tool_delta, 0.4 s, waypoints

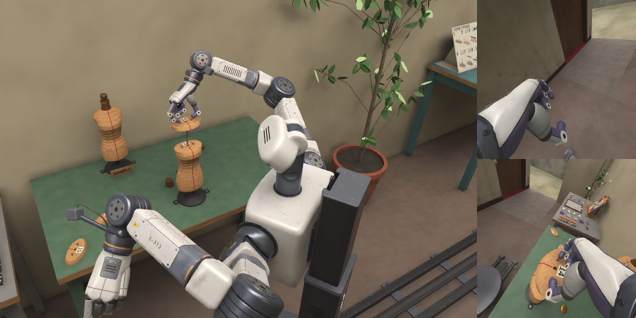R -181 745 1249, 16 95 -27, -86 0 -51, 30, tips 16 16 108, 16 78 109, 6 45 63, -10 43 56, -22 42 51. L -297 758 501, -32 95 -1, 0 1 100, 34, tips 15 -13 111, 15 -81 112, 6 -44 74, -10 -41 66, -21 -39 59. Base. Camera 1889, 1 59 81, 100 -1 0

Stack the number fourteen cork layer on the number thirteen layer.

R491500527500500500485t501505499i500496499m500500501r500500500l501500500 L500500500500500500499t500500500i500500500m500500500r500500500l500500500 B500500500
